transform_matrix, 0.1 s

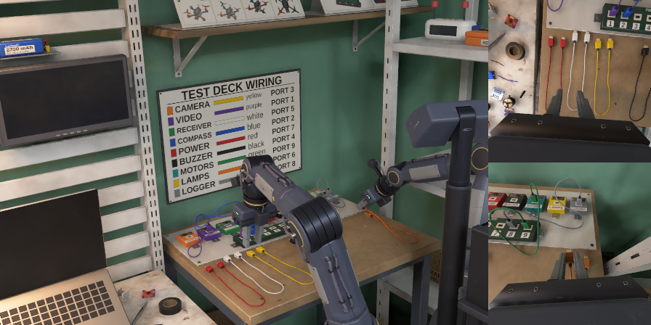R 555 -279 56, 72 3 -69, 12 -99 9, 15. L 428 245 130, 21 0 -98, 0 -100 0, 27. Base. Camera -767 988 821, 81 -49 -32, -53 -84 -5
right matrix: 0.680 0.120 0.724 0.555 0.148 -0.989 0.025 -0.279 0.718 0.090 -0.690 0.056; gripper: 0.015
left matrix: 0.978 0.000 0.209 0.428 0.000 -1.000 0.002 0.245 0.209 -0.002 -0.978 0.130; gripper: 0.027
base: 0.000 0.000 0.000

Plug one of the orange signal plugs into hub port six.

right matrix: 0.595 0.366 0.716 0.559 0.501 -0.865 0.026 -0.263 0.629 0.343 -0.698 0.093; gripper: 0.000
left matrix: 0.978 0.000 0.209 0.428 0.000 -1.000 0.001 0.245 0.209 -0.001 -0.978 0.130
